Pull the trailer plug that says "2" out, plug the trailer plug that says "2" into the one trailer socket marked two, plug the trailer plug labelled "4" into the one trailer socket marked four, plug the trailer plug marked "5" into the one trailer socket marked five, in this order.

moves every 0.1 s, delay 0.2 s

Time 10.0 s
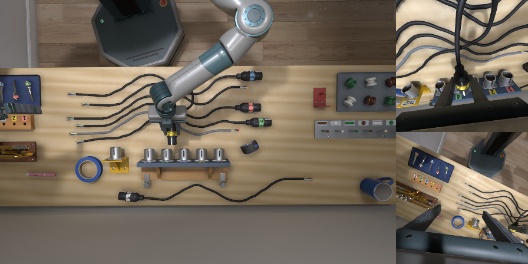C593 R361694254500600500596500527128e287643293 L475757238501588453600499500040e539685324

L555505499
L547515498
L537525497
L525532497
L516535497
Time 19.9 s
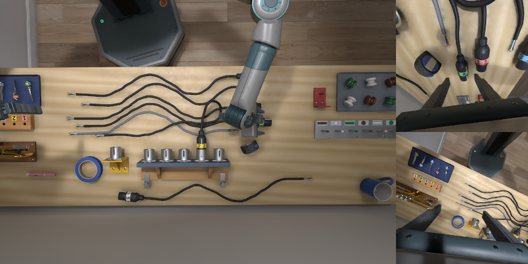C593 R362694254500600500596500527128e287643293 L563767248550586491500510599075e549693335

L498504501
L497510501500499500500
L496517501
L496522501
L498523501
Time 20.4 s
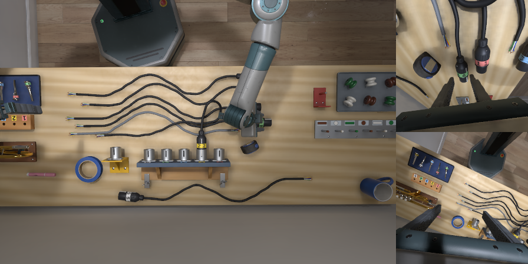C593 R362694254500600500596500527128e287643293 L563770248550586491499510599048e549694335

L501521501
L503517500
L503514501
L502509501
hold
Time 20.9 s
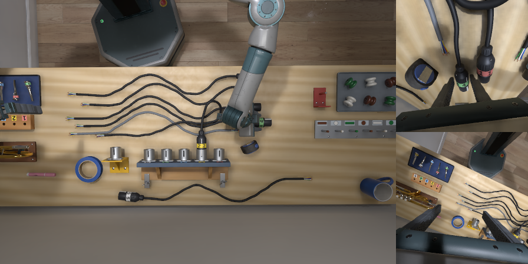C593 R362694254500600500596500527128e287643293 L563779248550586492499510599048e548699334

hold
hold
L500499501500500500460
L500499501500500500460
L500499501500500500460
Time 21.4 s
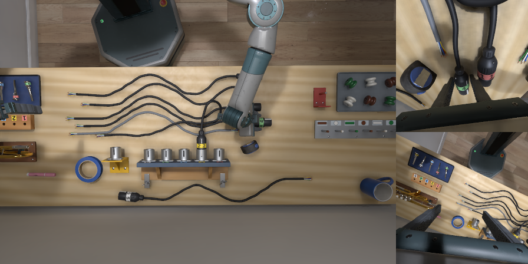C593 R362694254500600500596500527128e287643293 L563780247550586491499510599041e548699334

L500499501500500500490
L500499501500500500490
L500499501499500500490
hold
hold
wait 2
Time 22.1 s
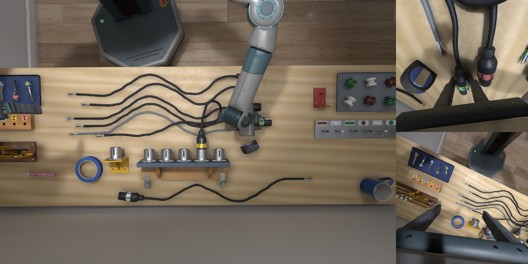C593 R362694254500600500596500527128e287643293 L563780248550586491499511599041e548699334

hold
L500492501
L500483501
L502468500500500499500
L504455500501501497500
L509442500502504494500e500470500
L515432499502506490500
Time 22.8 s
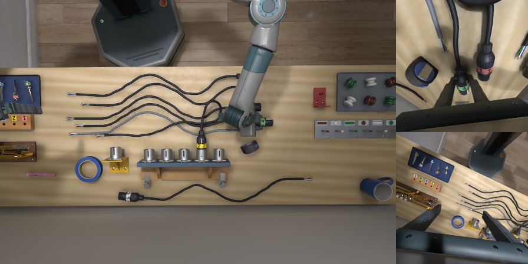C593 R362694254500600500596500527128e287643293 L564772247551585491500511599041e549695335

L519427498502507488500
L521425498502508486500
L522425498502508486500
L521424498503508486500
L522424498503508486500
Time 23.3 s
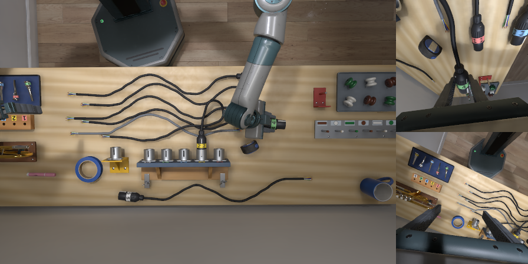C593 R361694254500600500596500527128e287642293 L571743246564576487512507599041e550681337

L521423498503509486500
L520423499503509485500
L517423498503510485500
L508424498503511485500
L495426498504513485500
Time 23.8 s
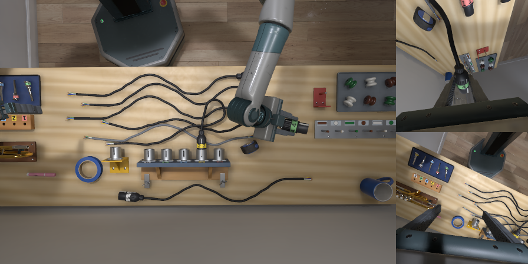C593 R362694254500600500596500527128e287642293 L580709244577560480526498597041e549668340

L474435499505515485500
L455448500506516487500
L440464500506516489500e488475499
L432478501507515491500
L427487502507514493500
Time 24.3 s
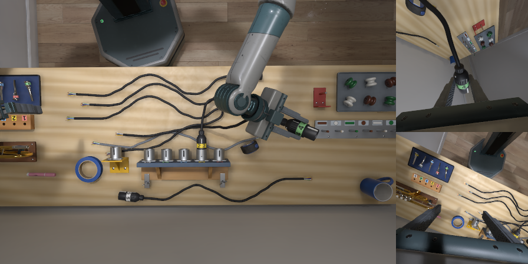C593 R362694254500600500596500527128e287643293 L566686244582546466545486588041e547656344

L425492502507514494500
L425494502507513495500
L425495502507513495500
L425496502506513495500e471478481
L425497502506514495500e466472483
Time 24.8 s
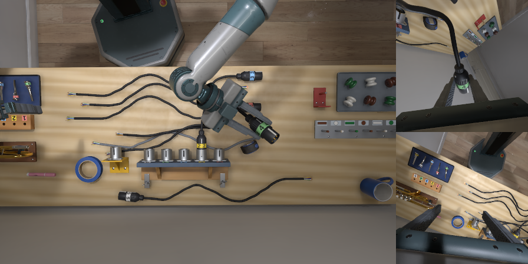C593 R362694254500600500596500527128e288643293 L538683244579543455558474577041e540648339

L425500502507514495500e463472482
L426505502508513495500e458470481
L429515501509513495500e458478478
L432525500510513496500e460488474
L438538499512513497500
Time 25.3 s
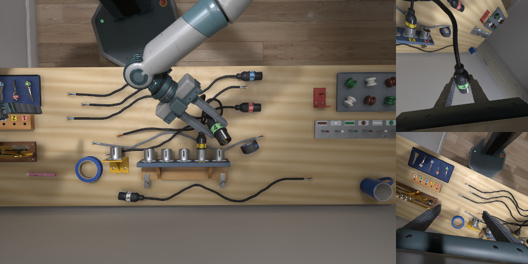C593 R361694254500600500596500527128e287643293 L504685244571542443570460559041e524637332

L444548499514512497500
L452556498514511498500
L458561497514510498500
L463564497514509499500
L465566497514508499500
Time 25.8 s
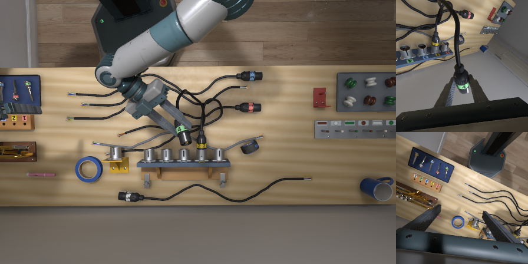C593 R361694254500600500596500527128e287643293 L483704242564549441576449540041e511640319

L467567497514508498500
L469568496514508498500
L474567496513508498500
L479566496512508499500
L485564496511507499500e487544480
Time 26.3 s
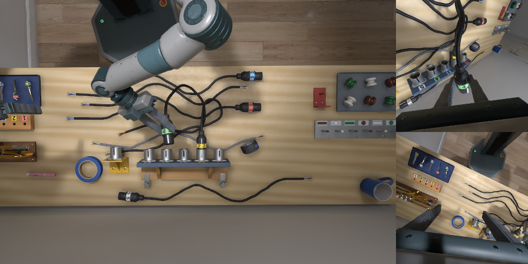C593 R361694254500600500596500527128e287643293 L470732240559559445578440519041e501654306

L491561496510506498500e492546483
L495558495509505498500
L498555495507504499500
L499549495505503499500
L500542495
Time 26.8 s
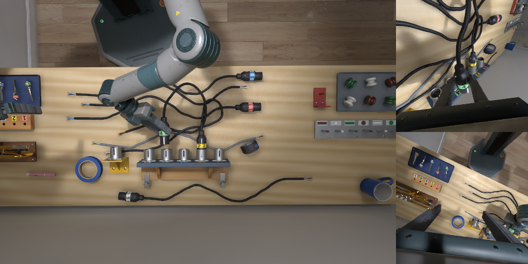C593 R361694254500600500596500527128e288643293 L465760237556566450577436502041e496672299

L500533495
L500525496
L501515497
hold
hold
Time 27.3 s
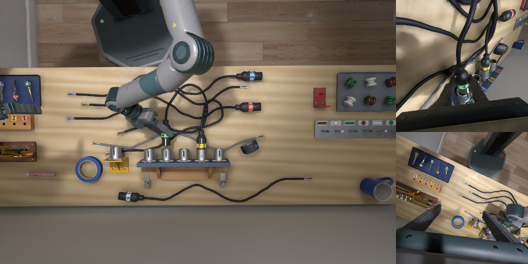C593 R361694254500600500596500527128e287643293 L465773235556567450577436500041e493681297

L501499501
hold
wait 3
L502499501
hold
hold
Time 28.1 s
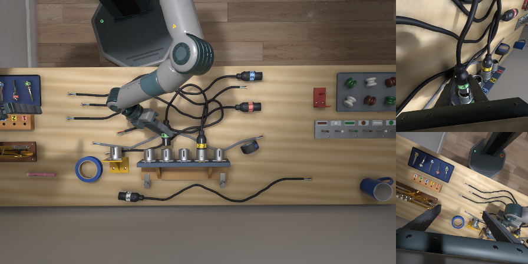C593 R361694254500600500596500527128e287643293 L465773235556567450577436500041e494682297

hold
hold
hold
L500498498
L500498494
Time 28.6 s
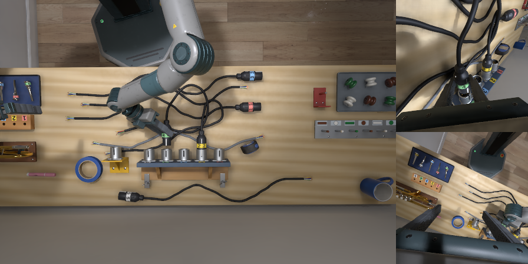C593 R361694254500600500596500527128e288643293 L465773235556567450577436500041e494682297

L500498491
L500499491
L500499491
L500499491
L500499492
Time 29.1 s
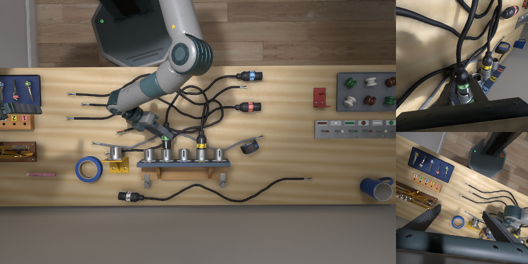C593 R361694254500600500596500527128e288643293 L465773231556567451577436500041e492682296

L501499493
L501499496
hold
hold
hold
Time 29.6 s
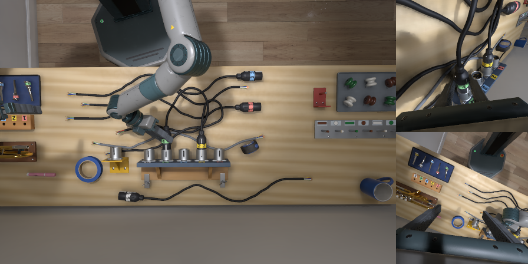C593 R361694254500600500596500527128e288643293 L465773229556567450577436500041e492683296

L501499496498500500500
L501499491498501500500
L501499486
L501498484497501501500
L501498481497502500500
L501498479496503500500
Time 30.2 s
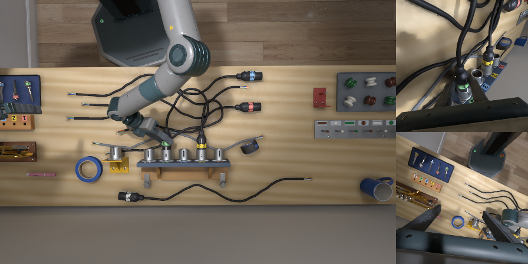C593 R361694254500600500596500527128e288643293 L465773226555567450577437500041e491683296

L501498478495503500500
L501498476
hold
L501498481495503500500
hold
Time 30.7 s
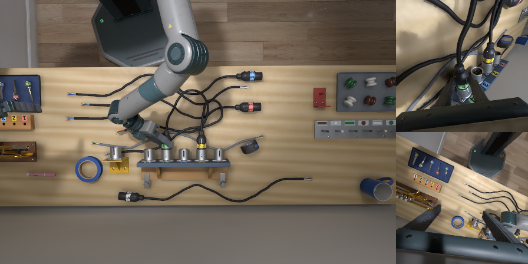C593 R361694255500600500596500527128e288643293 L465773223555566449577436501041e489685295

hold
hold
L501498486
L501498490497502501500
L501498496499501501500
L501498501500499501500
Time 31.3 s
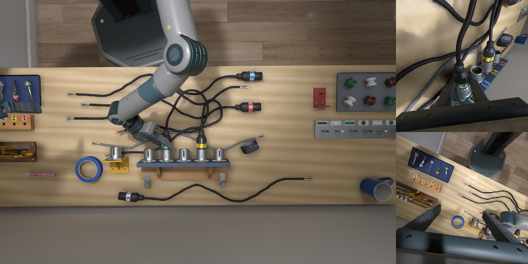C593 R361694254500600500596500527128e288643293 L465773222555566449576436500041e489685295

L500498505502498501500
L500498506
hold
hold
hold
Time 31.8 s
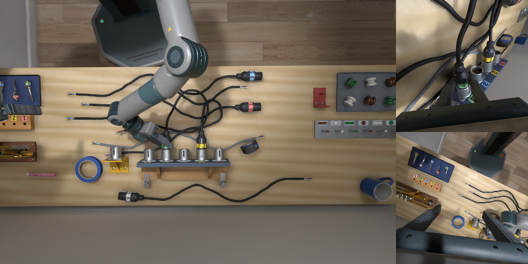C593 R361695253500600500596500527128e287643293 L465773222556566449577436500041e490684295

hold
hold
L501498502500500500500
hold
hold
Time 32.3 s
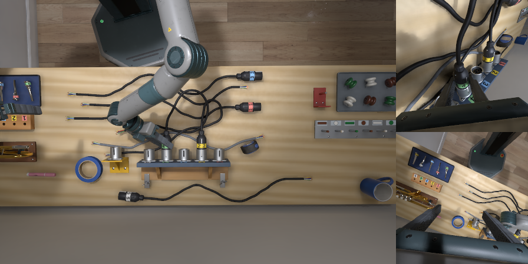C593 R361695254500600500596500527128e287643293 L465773222556566449577436500041e489684295

hold
R504503497500503499460 L501498503500500500510
R508507492500507498460 L501498504
R513514483501512497460 L498494508500499501500
R518519476501517496487 L494490511501499501500
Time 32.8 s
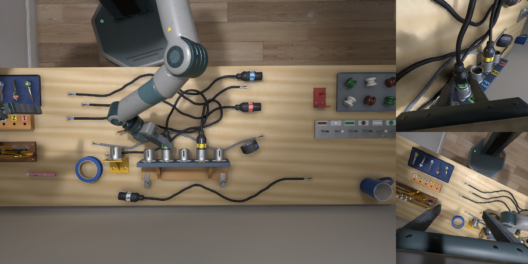C593 R362695253501600500597499525101e288643292 L465773223556566450576435500051e490683295

R520523470502520496500 L488482515501499501500
R522525468502522495500e518508482 L485474518501499501500
R522526467501523495500e519508483 L488463518502499503500
R522526467501523494500e518509483 L495454517504498505500
R523526467501523494500 L504448514506497508500
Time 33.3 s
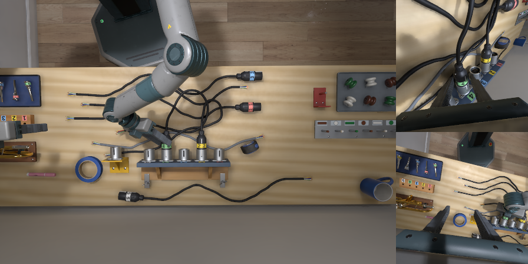C593 R370705241507600503600493496075e294646286 L461765228555568451578437500051e490677296

R523525466501523494500 L511446512508496511500
R523526466500523495500 L516451512510496514500
R523526466500523495500 L518459513511496516524
R523525466501523494500 L519468514512495517500
R523525466501523494500e523513483 L520476514513495517500
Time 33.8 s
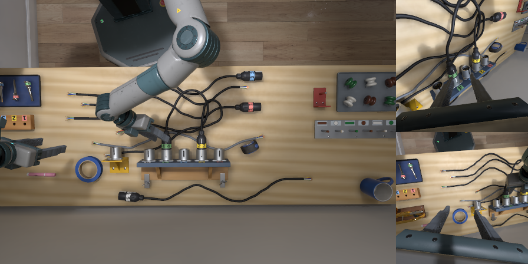C593 R378715227515599501593487467075e302651279 L464746233547579460585448498051e502664303

R522526465501523494500 L520482514513495517500
R522526465501523495500 L519486514512495517500
R522525465501523494500 L516488513510496515500
R522525466501523494500 L513491510508497512500
R522526466501523494500 L508494507505498507500
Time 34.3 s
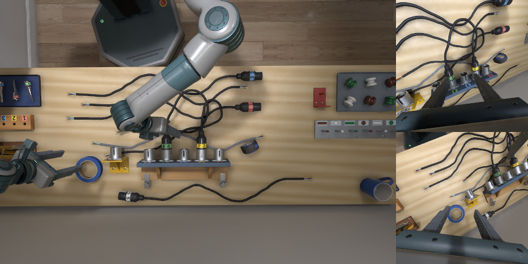C593 R389728211523597497574481435075e312656272 L472737239526594480596473497075e516662311

R522526465500523495500
R521525465500523495500e531518485
R521525465500523495500e532518486
R521525465501523494500e533520487
R522526465501523494500
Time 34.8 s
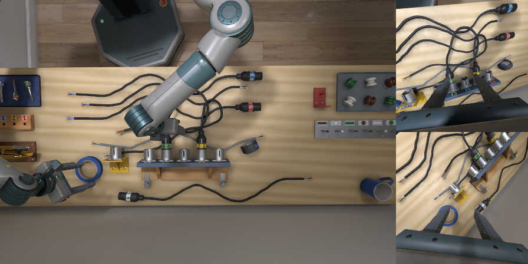C593 R398739196528596491547478414075e322664266 L474736240520597484598479498075e519663313

R521527465501523494500
R521529465501522495500
R520532466500522495500
R520535468500521495500
R517537472500519495500
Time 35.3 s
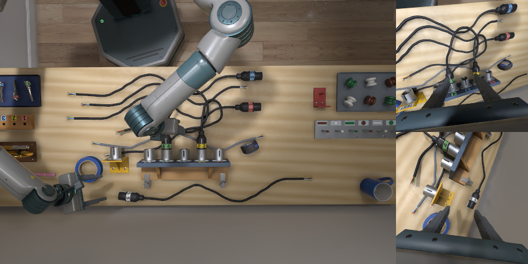C593 R406750182531594485518478404075e337674261 L474736240520597484598479498075e519663313

R514537476500516496500
R510531483500512497500
R507524488500509498500
R504513494
hold
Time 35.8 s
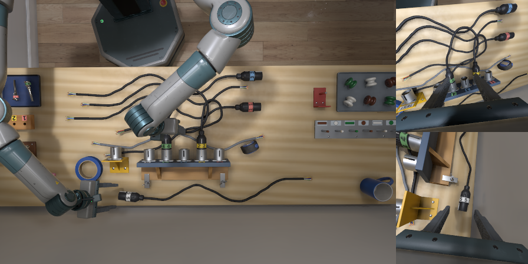C593 R412766171532592478492480402075e349687259 L474736240520597484598479498075e519663313

hold
hold
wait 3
R499497503 L500500500
hold
hold
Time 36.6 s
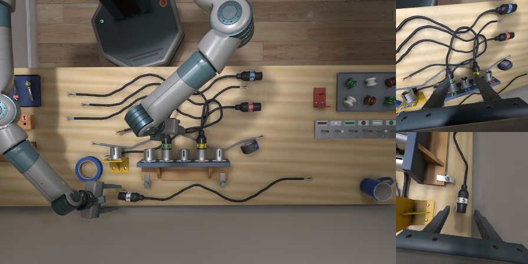C593 R413767170532592477490479403075e350688259 L474736240520597484598479498075e519663313

L499499501
hold
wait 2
R501503501500500500475
R502509500500500501500
R504516498
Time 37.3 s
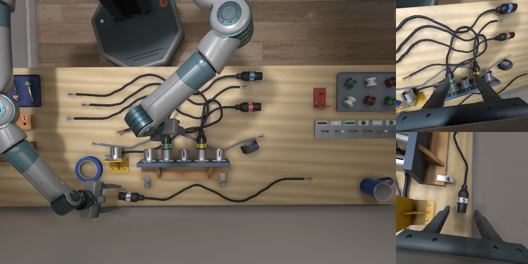C593 R412767170532592477490479403073e350688259 L474736240520597484598479498075e519663312

R505521497
R505522497499501501500
R505520498
R503516500
R502512500
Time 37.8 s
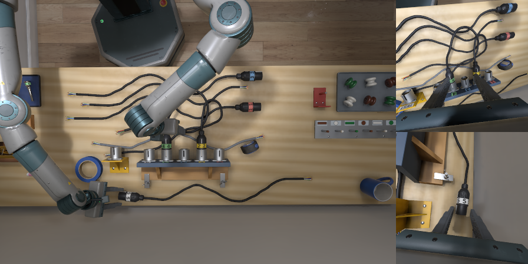C593 R414776168531592477490479403050e357696259 L474736240520597484598479498075e519663312

R501508501
hold
hold
hold
R500498504500500500460
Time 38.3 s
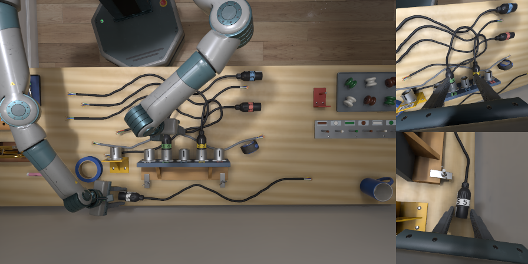C593 R415779167531592477490479403050e360699260 L474736240520597484598479498075e519663312

R500498503500500500460
R500498503500500500462
hold
hold
hold
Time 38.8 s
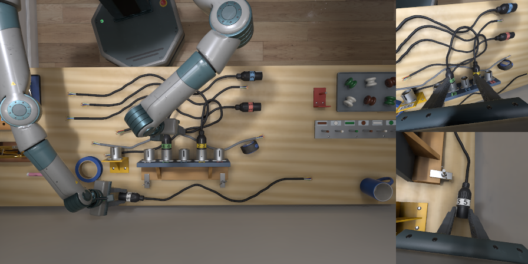C593 R415779167531592477490479403037e361699260 L474736240520597484598479498075e519663312

hold
hold
R499498504
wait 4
R499491503 L495495502498503500500
R499482503 L490491503494507500500
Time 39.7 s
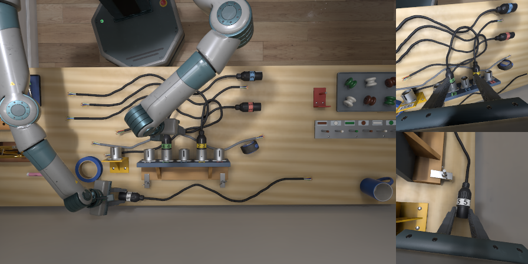C593 R415779167531592477490479403037e360699260 L474736240520597484598479498075e519663312

R498468504500500501500 L483485505490512500500
R498455506501499502500 L479480506487515499500
R497443511503499504500 L475477506486518499500
R496434516504498506500 L474476506485519499500
R496430519505498508500 L473477506485519499500
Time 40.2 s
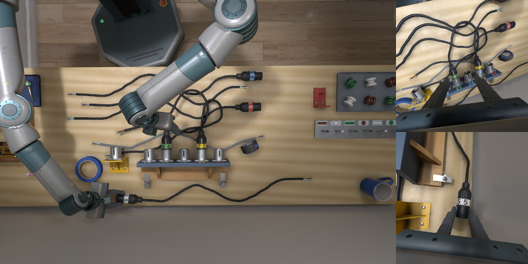C593 R415767168529593478491480402037e358690260 L467730241517593468596477485075e522660316

R495429521506498509500 L472477507485519499500
R495430525507498510500 L472476507485519499500
R493431530507498510500 L472475507485519500500
R492434537507498511500e514459511 L472475507485519500500
R490437543507498511500e506456511 L471475507485519500500
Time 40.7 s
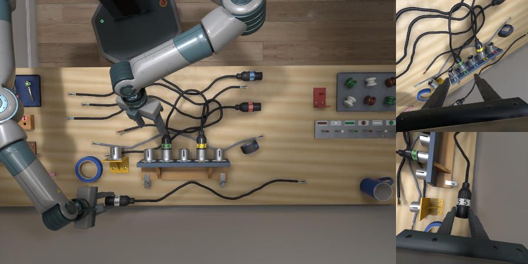C593 R413738177517598487496487401037e362673262 L456720243507584445589470465075e526656320

R488443551508497512500e498455513 L471475508484519499500
R487449557508497512500e491456513 L471475508484519499500
R486456562509497512500e486459515 L470475508484519499500
R484461566509497512500e484460516 L470475508485519499500
R484464568509497512500 L470475509485519499500
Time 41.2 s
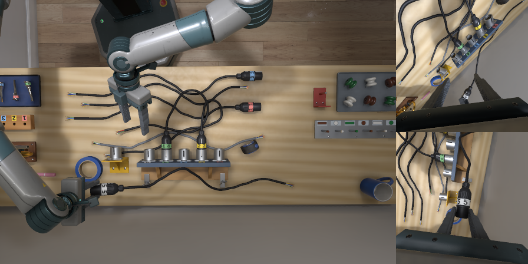C593 R408715196500600496501496400037e358651268 L444710246490569428576459450075e529656324

R484466569509497512500 L470475509485519499500
R486470564508498511500 L470475509485519500500
R488474557508498509500 L469476507484519500500
R490480544507498507500 L467478504484519500500
R493485532505499505500 L465482499485518499500e501511495
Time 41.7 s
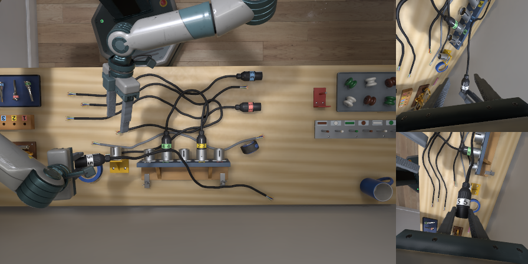C593 R402702223483598506504507400037e350636276 L432700249470553420561446442075e533657326

R496491519503499503500 L465490489488515499500
R498495510 L467499480491510499500
L474505477495506500500
L482507480
R500499502501499500500 L491504488
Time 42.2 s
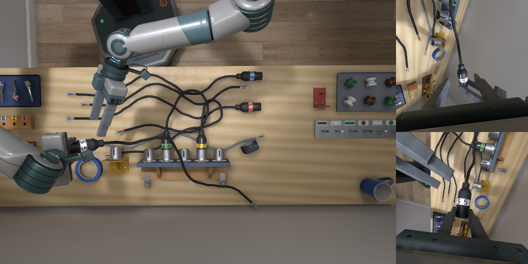C593 R401698231478597510504511401037e348633278 L418697244455541420548436440075e529662320

L496502496
hold
hold
hold
hold
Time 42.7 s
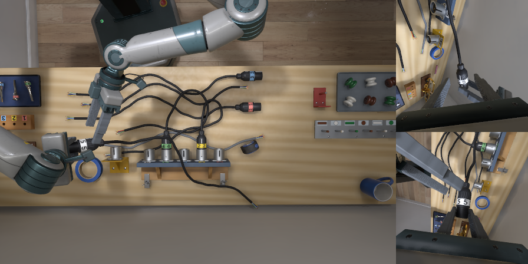C593 R401698231478597511505512401037e349633278 L416699240455540420548435440075e527664318

R499499501
R499499501
R499500500 L499498502
hold
hold
L499499501
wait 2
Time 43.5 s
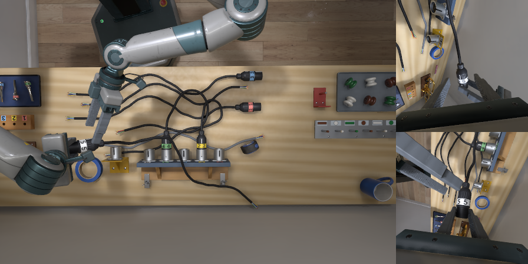C593 R400699230478597511505512401037e349633277 L416698240455540420548436440075e527664318

L498502497500500500482
L495504492
L492508485500501500500
L489510480
L488511479
L489509481
